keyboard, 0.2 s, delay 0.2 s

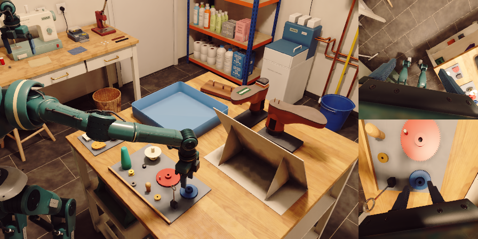R 28 906 814, 0 100 -1, 48 1 88, 46. L -766 611 1377, 0 100 0, 100 0 -6, 110. Base. Camera 985, 0 60 80, 100 0 0

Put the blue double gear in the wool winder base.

R> r1 s1
